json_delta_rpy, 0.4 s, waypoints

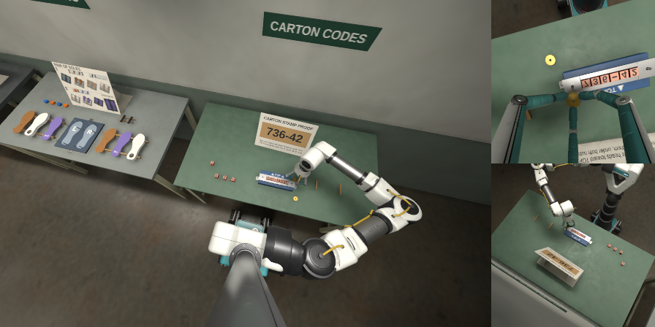R 410 -194 117, 0 0 -100, 69 73 0, 22, tips 0 -16 199, 15 9 199, -16 9 199. Base. Camera 40 6 1121, 37 10 -93, 24 -97 0

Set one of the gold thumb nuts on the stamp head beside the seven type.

{"arm": {"position": {"x": -0.1, "y": -0.4, "z": -1.9}, "rotation": {"roll": 0.1, "pitch": -0.1, "yaw": 0.0}, "grip": 0.04, "thumb": {"thumb_x": 0.0, "thumb_y": 12.1, "thumb_z": -3.9}, "index": {"index_x": -15.5, "index_y": -9.7, "index_z": -6.1}, "middle": {"middle_x": 15.1, "middle_y": -9.3, "middle_z": -6.0}}, "base": {"forward": -0.1, "left": -0.5, "turn_left": 0.0}}
